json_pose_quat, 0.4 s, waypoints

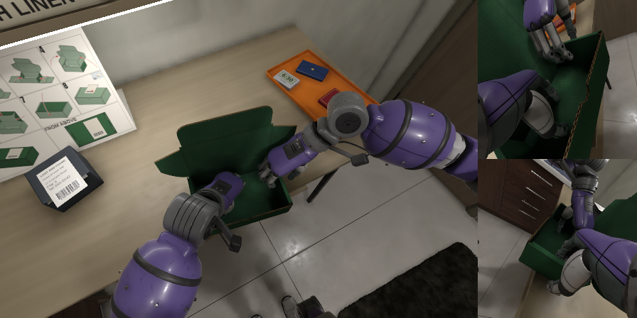R 402 -104 952, 0 0 -100, 16 99 0, 36, tips 15 22 124, 21 72 125, 4 73 125, -12 73 121. L 420 31 917, 5 2 -100, -59 81 -1, 44, tips 15 -20 124, 21 -80 125, 4 -79 125, -13 -80 122. Base. Camera 235 90 1500, 43 -20 -88, -45 -89 -1
{"right": {"position": [0.402, -0.104, 0.952], "rotation": [0.000, 0.078, 0.997, 0.001], "gripper": 0.036, "thumb": [0.015, 0.022, 0.124], "index": [0.021, 0.072, 0.125], "middle": [0.004, 0.073, 0.125], "ring": [-0.012, 0.073, 0.121]}, "left": {"position": [0.420, 0.031, 0.917], "rotation": [0.026, -0.310, 0.950, 0.003], "gripper": 0.044, "thumb": [0.015, -0.020, 0.124], "index": [0.021, -0.080, 0.125], "middle": [0.004, -0.079, 0.125], "ring": [-0.013, -0.080, 0.122]}, "base": [0.000, 0.000, 0.000]}

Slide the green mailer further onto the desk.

{"right": {"position": [0.400, -0.101, 0.992], "gripper": 0.037, "ring": [-0.012, 0.073, 0.122]}, "left": {"position": [0.418, 0.034, 0.908], "rotation": [0.024, -0.309, 0.951, 0.008], "gripper": 0.061, "thumb": [0.015, -0.003, 0.125], "index": [0.021, -0.079, 0.125]}, "base": [0.000, 0.001, 0.000]}
